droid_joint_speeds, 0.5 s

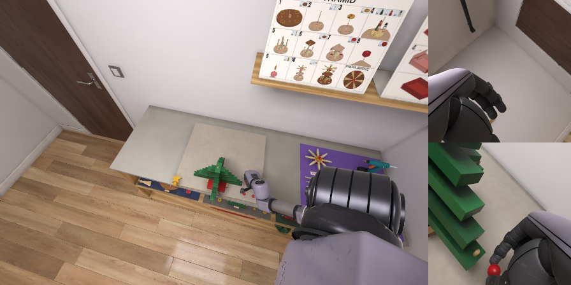R joints -31 15 75 -40 -33 98, 196 -453 70, 0 0 -100, 56 -83 0, 5, tips 15 31 125, 21 59 126, 5 44 69, -11 41 61, -27 39 55. L joints -14 9 135 0 -40 0, 478 295 495, 69 8 -72, -73 12 -67, 42, tips 15 -18 124, 23 -76 125, 5 -75 125, -13 -76 122, -34 -76 109. Torso joints 795. Base. Head -60 58. Camera 194 -60 1045, 27 -46 -84, -87 -50 0

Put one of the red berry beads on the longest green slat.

[-0.05, -0.03, 0.28, 0.18, -0.35, -0.06, 1.00, 0.000, 0.000, 0.000, 0.000, 0.000, 0.000, 0.000, 0.000, 0.000, 0.000, 0.000, 0.000, 0.000, 0.000, 0.000, 0.00, 0.00, 0.00, 0.00, 0.00, 0.00, 0.56, 0.000, 0.000, 0.000, 0.000, 0.000, 0.000, 0.000, 0.000, 0.000, 0.000, 0.000, 0.000, 0.000, 0.000, 0.000, 0.000, 0.000, 0.000, 0.000, 0.00, 0.00]
